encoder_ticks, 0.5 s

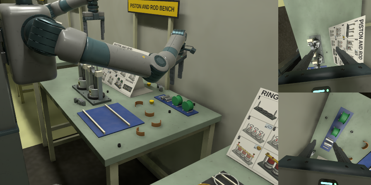R joints 67 13 -49 64 54 -97 -73, 787 -105 145, 14 14 -98, -93 -31 -18, 75. L joints 93 65 -73 116 101 -107 145, 501 380 329, 0 0 -100, 100 3 0, 100. Torso joints 797. Base. Camera -110 -1102 604, 50 78 -38, 84 -54 1
2808,2197,1494,2774,2662,946,1222,75,3111,2789,1218,3373,3192,829,3695,100,797,0,0,2048

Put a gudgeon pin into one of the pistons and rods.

2762,2173,1552,2705,2695,941,1370,75,3112,2789,1218,3373,3192,829,3695,100,797,0,0,2048
